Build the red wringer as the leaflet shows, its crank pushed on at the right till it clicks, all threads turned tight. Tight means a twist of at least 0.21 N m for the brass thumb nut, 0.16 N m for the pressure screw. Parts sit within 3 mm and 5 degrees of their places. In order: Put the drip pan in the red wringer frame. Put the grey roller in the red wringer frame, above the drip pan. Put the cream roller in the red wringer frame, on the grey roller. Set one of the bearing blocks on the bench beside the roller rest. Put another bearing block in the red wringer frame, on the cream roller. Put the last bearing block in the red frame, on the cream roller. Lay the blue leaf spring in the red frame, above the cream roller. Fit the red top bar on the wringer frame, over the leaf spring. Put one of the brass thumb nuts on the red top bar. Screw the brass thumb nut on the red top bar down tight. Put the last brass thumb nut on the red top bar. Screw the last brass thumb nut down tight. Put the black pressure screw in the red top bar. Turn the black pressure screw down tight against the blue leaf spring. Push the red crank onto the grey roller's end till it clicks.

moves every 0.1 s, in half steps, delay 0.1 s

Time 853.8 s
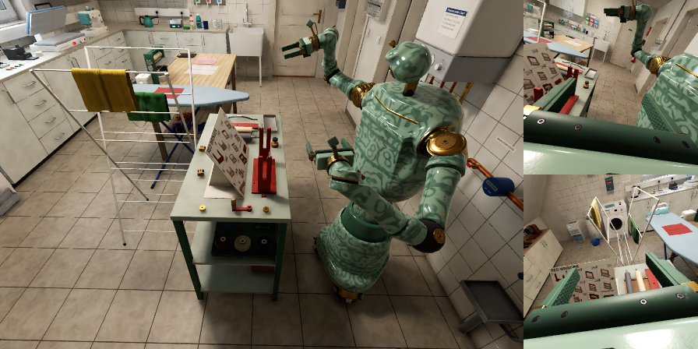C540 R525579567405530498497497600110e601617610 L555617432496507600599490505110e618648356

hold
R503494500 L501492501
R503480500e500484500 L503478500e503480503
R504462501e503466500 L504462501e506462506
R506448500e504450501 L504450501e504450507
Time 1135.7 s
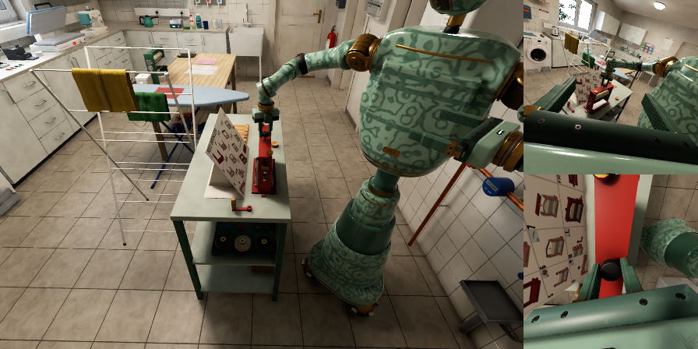C540 R505651497500600501599500517032e547588555 L586562367442507581581490558110e679590343

R503500494499608501500
R501500493499608501500
R501500493499608501500
R500500494500608503500
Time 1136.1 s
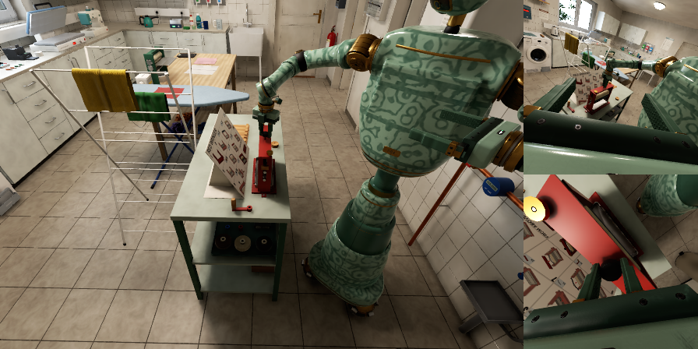C540 R505651497501600500582499442032e546584555 L586562367442507581581490558110e679590343

R500500494500608503500
R498500496500608503500e500494503
R498500496502610504500
R497500497502610504500
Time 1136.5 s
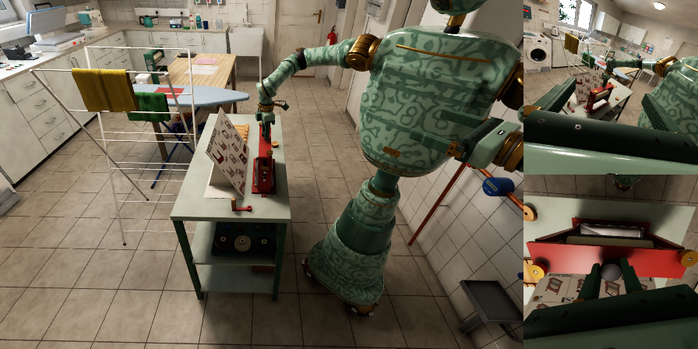C540 R505651496501600499516499401032e545582555 L586562366442507581581490558110e679590343

R497500497501608501500
R497500497501608501500
R497500500501606501500
R497500500501608501500
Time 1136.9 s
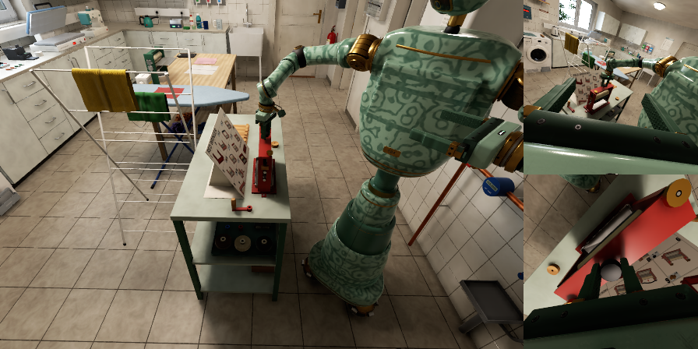C540 R505651496500600499442499419032e544580555 L586562366442507581581490558110e679590343

R497500500501584501500
R499500501501544501500
hold
hold
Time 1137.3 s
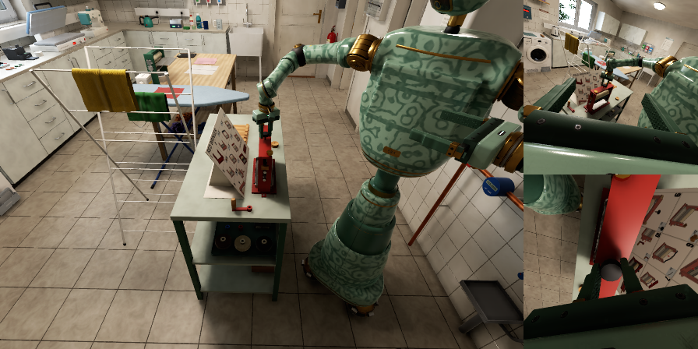C540 R505651496500600500410500455032e543578555 L586562366442507581581490558110e679590343

hold
R499500501500500500514
hold
hold
hold
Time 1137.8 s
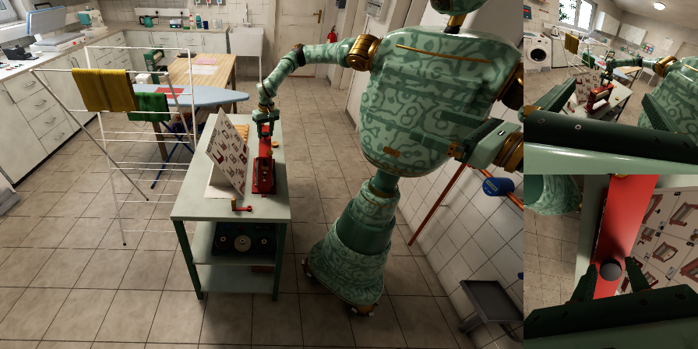C540 R505651496500600500410500456046e543578555 L586562366442507581581490558110e679590343

R501498499500476500500
R501498499500434500500
R503500500500404500500
R501500501500396500500
